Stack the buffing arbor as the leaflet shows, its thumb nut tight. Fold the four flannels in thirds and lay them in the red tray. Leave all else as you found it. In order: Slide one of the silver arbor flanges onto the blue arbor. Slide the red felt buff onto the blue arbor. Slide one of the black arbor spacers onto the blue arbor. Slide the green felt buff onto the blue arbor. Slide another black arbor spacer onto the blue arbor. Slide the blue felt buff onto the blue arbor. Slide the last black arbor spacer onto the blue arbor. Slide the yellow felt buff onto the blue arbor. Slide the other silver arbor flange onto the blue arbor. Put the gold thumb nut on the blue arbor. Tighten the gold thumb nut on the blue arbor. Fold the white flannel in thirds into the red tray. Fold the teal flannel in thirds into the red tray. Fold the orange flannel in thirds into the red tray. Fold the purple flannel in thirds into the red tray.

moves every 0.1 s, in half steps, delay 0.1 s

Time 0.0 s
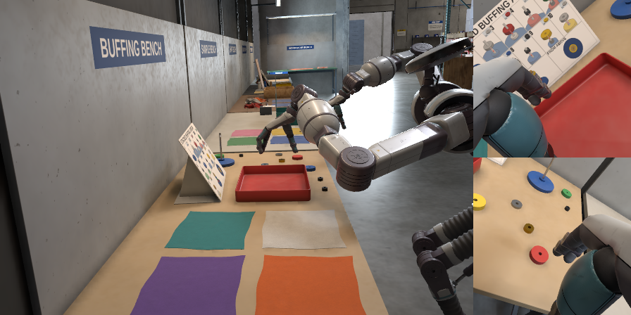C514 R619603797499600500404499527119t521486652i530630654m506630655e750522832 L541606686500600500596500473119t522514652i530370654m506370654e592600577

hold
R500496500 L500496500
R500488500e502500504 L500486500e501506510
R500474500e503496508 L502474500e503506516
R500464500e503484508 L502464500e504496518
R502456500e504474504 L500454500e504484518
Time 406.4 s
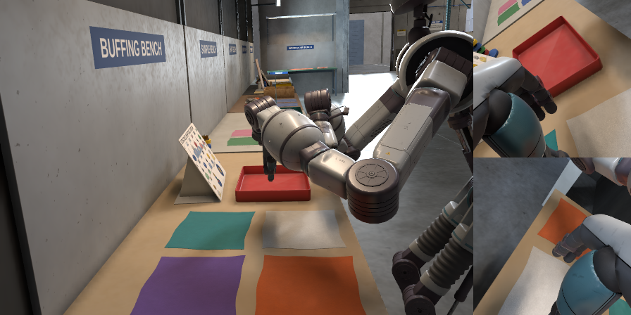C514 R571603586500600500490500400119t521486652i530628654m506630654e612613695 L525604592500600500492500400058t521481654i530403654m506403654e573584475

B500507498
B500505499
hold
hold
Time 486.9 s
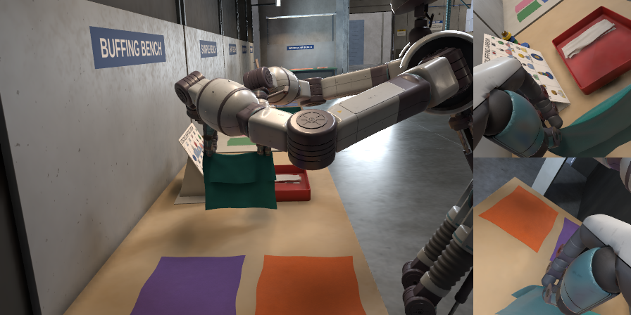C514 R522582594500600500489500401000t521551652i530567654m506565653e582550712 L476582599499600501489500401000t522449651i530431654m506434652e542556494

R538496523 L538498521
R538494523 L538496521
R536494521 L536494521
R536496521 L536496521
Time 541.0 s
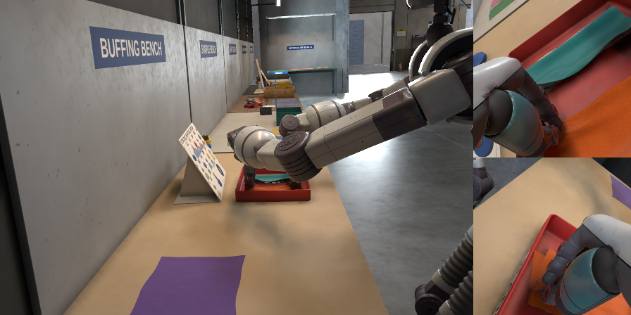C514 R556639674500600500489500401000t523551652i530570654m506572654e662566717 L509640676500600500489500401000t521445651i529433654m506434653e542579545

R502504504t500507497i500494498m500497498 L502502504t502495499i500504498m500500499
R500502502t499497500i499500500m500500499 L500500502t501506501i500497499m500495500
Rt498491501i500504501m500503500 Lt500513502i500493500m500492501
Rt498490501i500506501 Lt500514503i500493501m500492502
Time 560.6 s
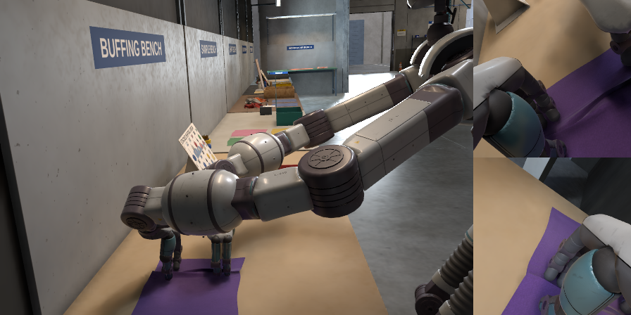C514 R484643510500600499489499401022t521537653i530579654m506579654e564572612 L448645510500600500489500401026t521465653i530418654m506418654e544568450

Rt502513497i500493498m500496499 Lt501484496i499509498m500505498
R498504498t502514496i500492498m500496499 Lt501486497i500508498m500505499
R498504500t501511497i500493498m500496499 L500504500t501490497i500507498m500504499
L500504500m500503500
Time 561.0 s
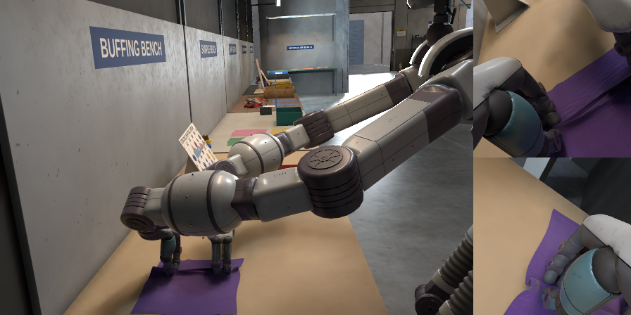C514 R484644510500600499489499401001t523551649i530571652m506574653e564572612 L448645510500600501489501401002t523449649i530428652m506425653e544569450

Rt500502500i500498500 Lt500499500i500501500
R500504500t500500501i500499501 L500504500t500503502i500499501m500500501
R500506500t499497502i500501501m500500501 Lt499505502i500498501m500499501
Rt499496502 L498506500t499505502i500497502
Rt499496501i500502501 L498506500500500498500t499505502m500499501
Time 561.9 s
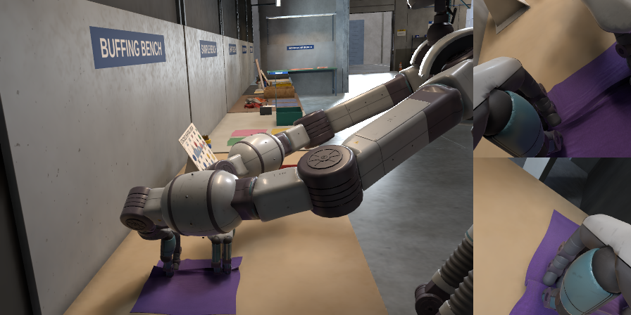C514 R484643510500600499489499401004t522547651i530571653m506573654e565572612 L448645510500600501489501401007t522454652i530427653m506425654e543569450

Rt499493502m500501501 Lt500496500i500502500m500501500
Rt499493502i501503502m500501501 Lt500493498i500504499m500502499
R498508502 Li500504499m500502499
Rt500494502i501504501 L498506500t500497499
Lt500500501i500500501
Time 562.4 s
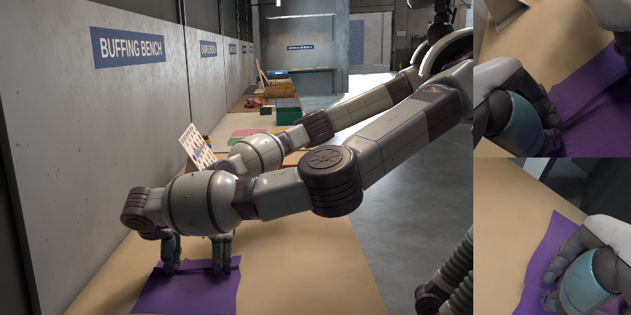C514 R484643510500600499489499401010t521543653i530572655m506574655e565572612 L448645510500600501489501401001t522450651i529429653m506427653e543569450

Lt500501501m500500501
Ri500502501 Lt500502501i500499501
hold
Rt500501500i499499500m500499500 Lt500501500m500501500
R498508502t501508498i499495498m500497499
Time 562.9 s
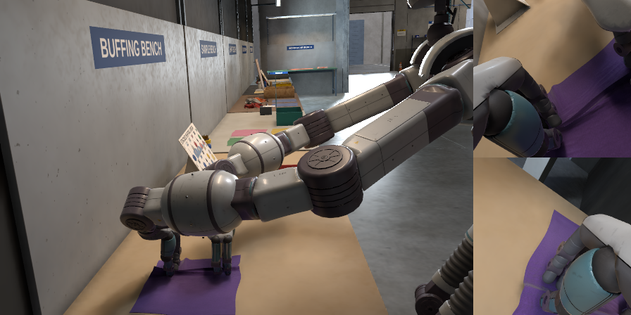C514 R484643510500600499489499401012t521542654i530574655m506574655e564572612 L448645510500600501489501401002t522451652i529430654m506427654e543569450

R498506502t501513496i499492497m500495498
Rt501514496i500492497
Rt501512496i500493498m500496499 Lt500496499i500502499m500502500
Rt501511496i500493498m500497499 Lt501491497i500506498m500503499
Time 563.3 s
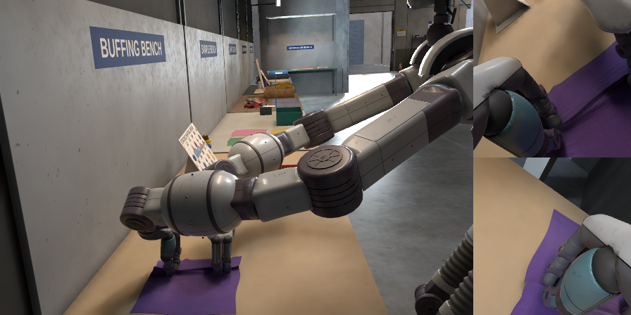C514 R484643510500600499489499401000t522550652i530569653m506570653e564572612 L448645510501600501489501401002t522451652i529430654m506428654e543569450

R500504500t501512496i500492497 L500504500t501488496i500508498m500504499
R500506500i500491497m501498499 L500504500t501488496i500507498m500503499
Li500508497
Rt502512496m500497499 L500506500
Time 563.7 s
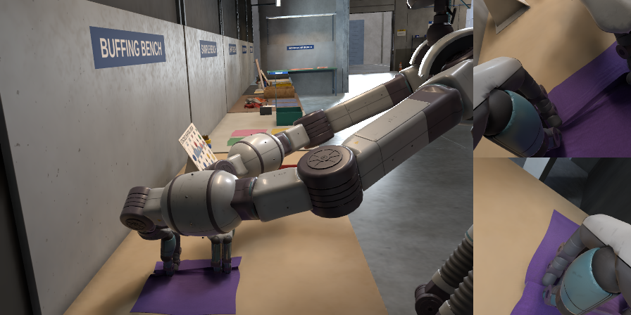C514 R484643510500600499489499401000t522551652i530569653m506568653e565572612 L448645510500600501489501401000t522449651i530430654m506432653e543568450

Lt501488496m500502499
hold
Rt502513495i499491497
Lm500501500
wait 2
R498504500 Li499509497
L500504500
R498502500 L500502500
R498500500 L498502500t502488496
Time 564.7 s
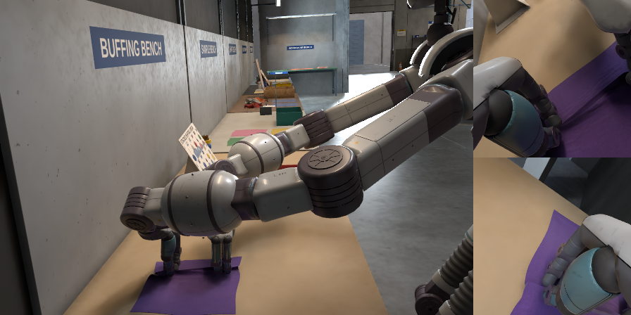C514 R484643510500600499489499401000t521551652i530568654m506568653e565572612 L448645510500600501489501401000t521448651i529430654m506433652e543569450

R498498500 L498500500
R500496500 L498498500i500510497
R500494500 L500494500
R500494500 L500492500m500502499
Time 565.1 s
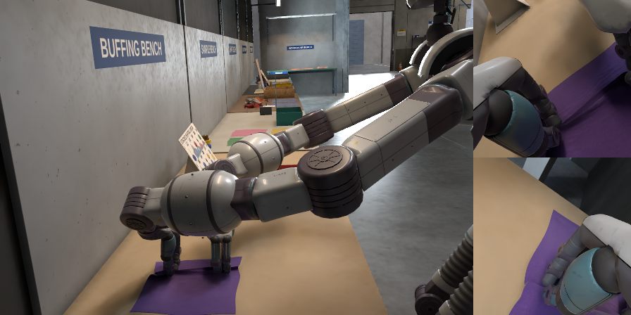C514 R484643510500600499489499401000t521551652i530568654m506567653e564572612 L448645510501600501489501401000t521448652i529430654m506432653e543568450

R500492500 L500492500t502487495
R500492500 L500492500
R500490500 L500490500
R500488500 L500488500
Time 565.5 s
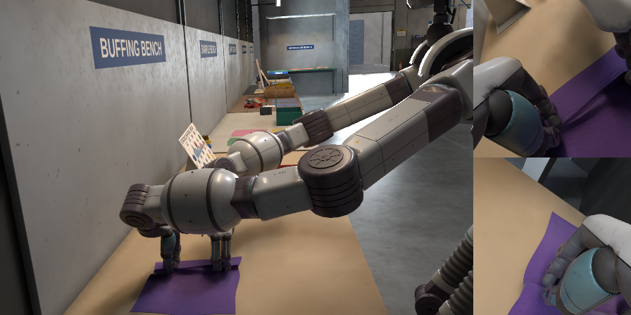C514 R484641510500600499489499401000t521551652i530568654m506567653e564571613 L448643510500600501489501401000t521448652i530430654m506433652e544568449

R500486500 L500486500
R500486500 L500484500
R502492500
hold
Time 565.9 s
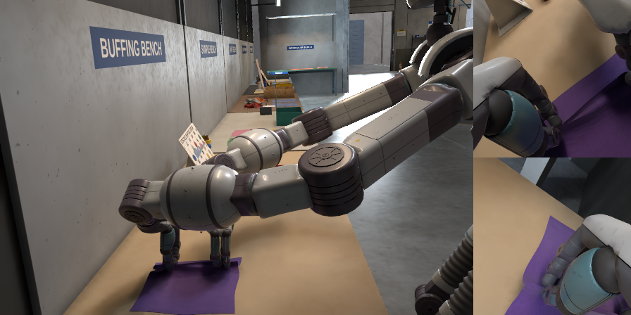C514 R484638510500600499489499401000t521551652i530568654m506567653e564570613 L448639510500600501489501401000t521448652i530430654m506433652e544566448

R500500500
hold
L500500500
R500496498 L500494498
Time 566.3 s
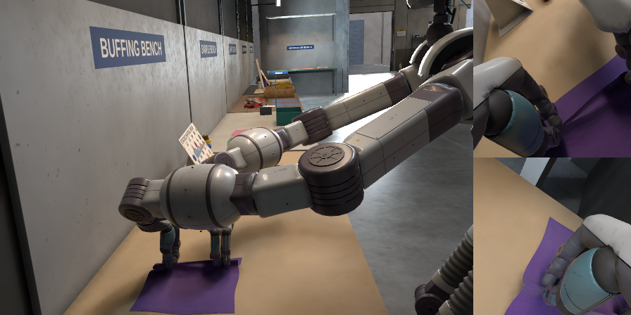C514 R484638510500600499489499401000t521551652i530568654m506567653e564570613 L448640510500600501489501401000t521448652i530430654m506433652e544567448

R500490496 L500488498
R501480494 L500480496
R503474492 L503474494
R501466490 L501466492
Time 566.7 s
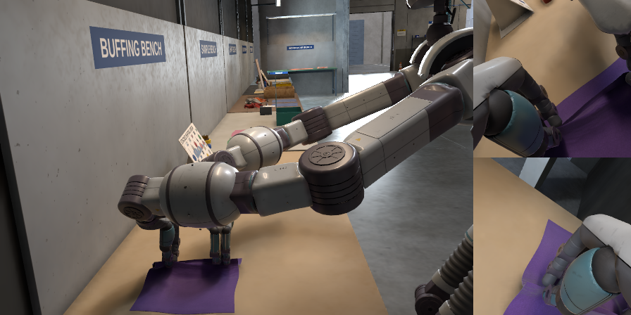C514 R484635509500600499489499401000t521551652i530568654m506567653e563568614 L448637510500600501489501401000t521448652i530430654m506433652e544565447

R501464490 L501462492
R501462488e490474499 L501460492
R503464488 L503462492
R501460490 L503462494
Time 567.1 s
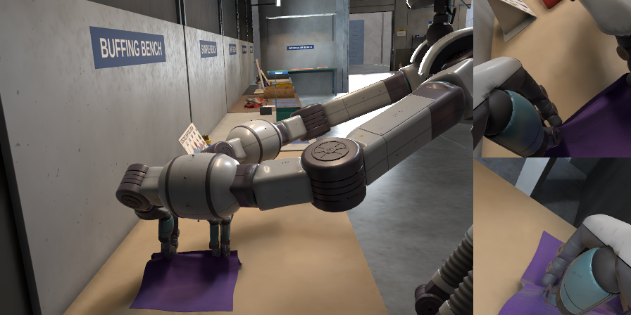C514 R484627507500600499489499401000t521551652i530568654m506567653e561564614 L448629508500600501489501401000t521448652i530430654m506433652e544562444

R503462490 L504462494e501480486
R503462492e490466503 L503460494e501478484
R505462492e486454505 L503460492
R504460494e488458505 L506462497
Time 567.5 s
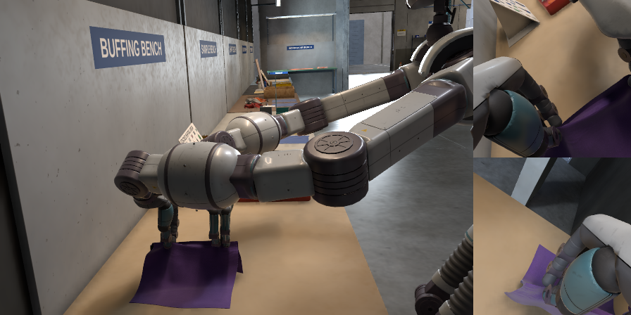C514 R485619505500600499489499401000t521551652i530568654m506567653e559557614 L449620507500600501489501401000t521448652i530430654m506433652e545558441

R504462494500500498500e492472503 L506460497
R506462495 L506460497
R507462493 L506460497
R506460495 L506460497
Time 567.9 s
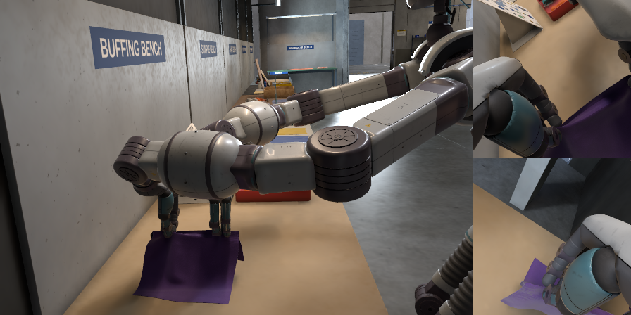C514 R486611504500600499490499401000t521551652i530568654m506567653e558552615 L450612506500600501489501401000t521448652i530430654m506433652e546555438

R506460497 L508462497
R508460497 L508462499
R508462497 L508460499
R508464499 L510460501
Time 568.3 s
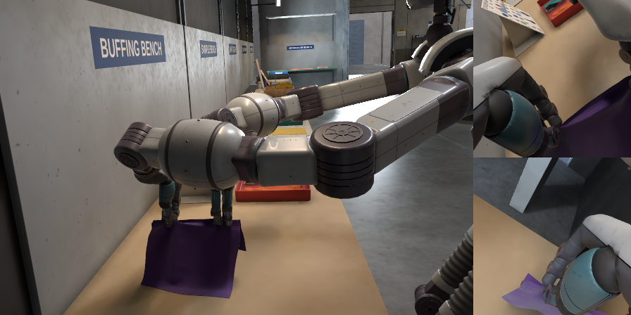C514 R487604503500600499490499401000t521551652i530568654m506567653e558549616 L452605505500600501489501401000t521448652i530430654m506433652e546553437

R510462499e497474510 L510462501
R512462501 L512462503
R514462503 L514462505
R515466507 L517466508e505482486
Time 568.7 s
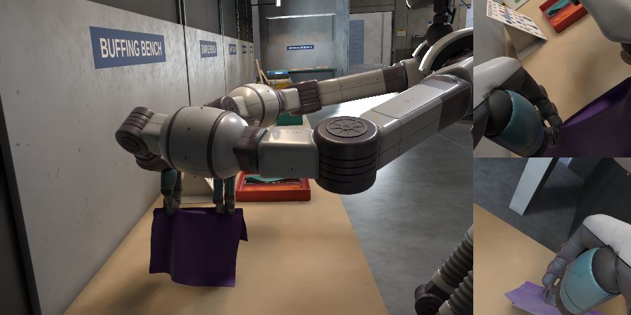C514 R489596503500600499489499401000t521551652i530568654m506567653e557544618 L454597506500600501489501401000t521448652i530430654m506433652e547551434

R515464509e498462522 L517466509
R519468512e498450528 L519466514
R521468516e499456530 L521470516
R523476518 L523476518
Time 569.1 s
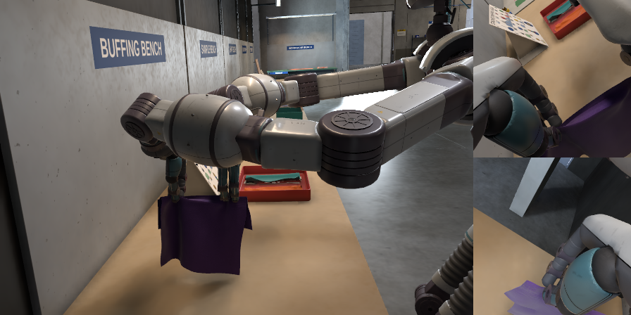C514 R493589504500600499490499401000t521551652i530569654m506567653e557537623 L457590508500600501489501401000t521448652i530430654m506433652e548547432

R522476520 L522476522
R526480522e507502533 L526480526
R526482526e509506535 L526482526
R526486528e509502537 L526486526
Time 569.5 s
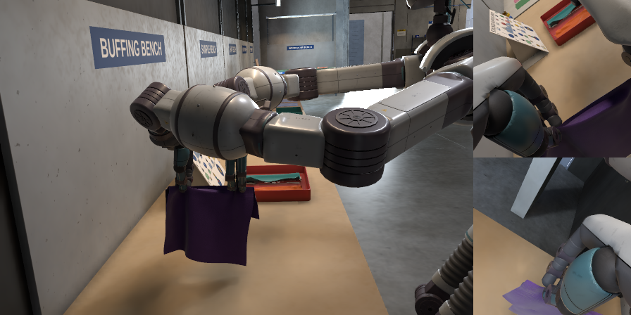C514 R499583509500600499490499401000t522551652i530569654m506567653e558535632 L463584513500600501489501401000t521448652i530430654m506433652e550546430

R526490528 L526490528
R526494528 L526494530
R526492528 L526492530
R526494528 L528494530
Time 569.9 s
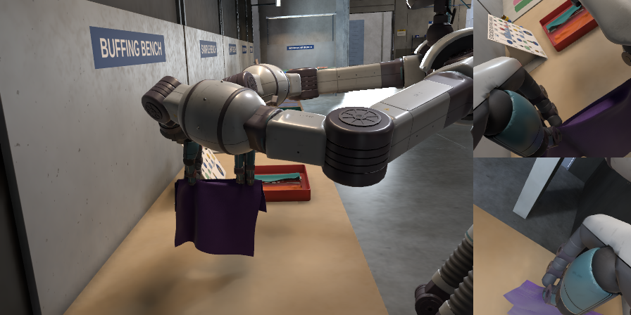C514 R504581515500600499489499401000t522551652i530569654m506567653e560534640 L468582519500600500489500401000t521448652i530430654m506433652e550546429

R526496530 L528494528
R526494530 L526496528
R526494530 L526496530
R528494528e513490535 L525496532
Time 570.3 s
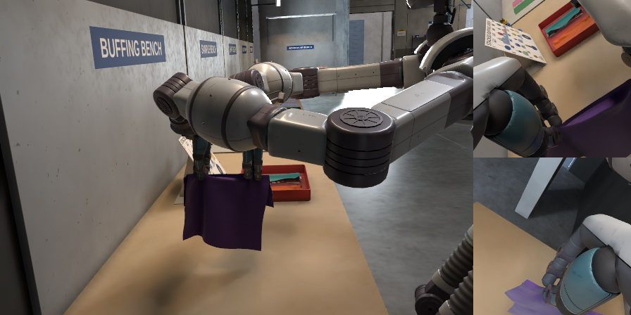C514 R509580520500600499489499401000t522551652i530569654m506567653e562534645 L473581524500600500489500401000t521448652i530430654m506433652e551546428

R528496530 L526494530
R526494530 L528494530
R526496530 L528496528
R524494526 L524496526e498494500
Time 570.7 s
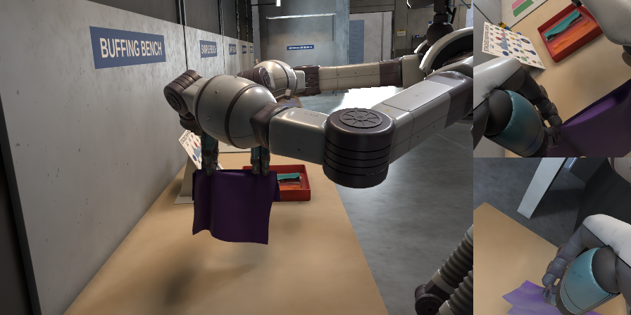C514 R515579527500600499490499401000t522551652i530569654m506567653e566533655 L480580531500600500489500401000t521448652i530430654m506433652e551547429

R520496522 L520494524
R515496517 L515496517
R511498511 L511496513
R505498506
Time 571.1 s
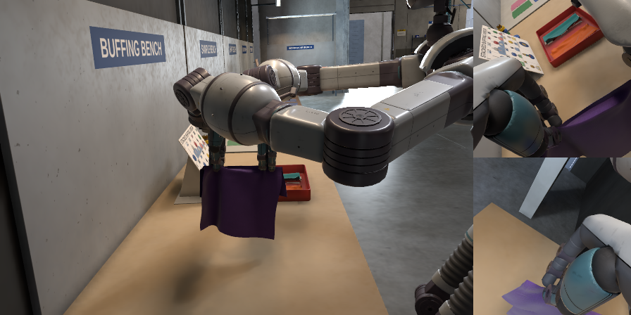C514 R519578532500600499490499401000t522551652i530569654m506567653e568533659 L483579535500600500489500401000t521448652i530430654m506433652e550546429

L502500502500500500500
R498500500
hold
hold
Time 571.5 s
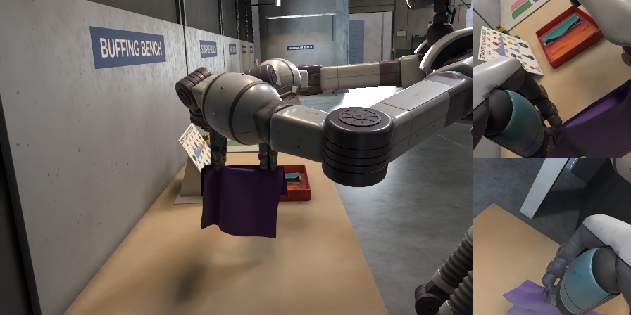C514 R519578532500600499490499401000t522551652i530569654m506567653e568533659 L484579536500600500489500401000t521448652i530430654m506433652e550546429

hold
hold
hold
hold
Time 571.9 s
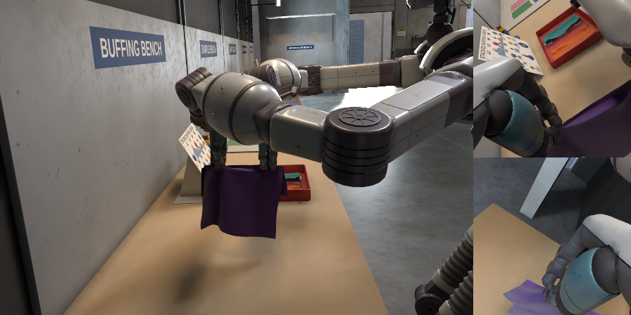C514 R519578532500600499490499401000t522551651i530569654m506567653e568533659 L484579536500600500489500401000t521448652i530430654m506433652e550546429

hold
hold
hold
hold
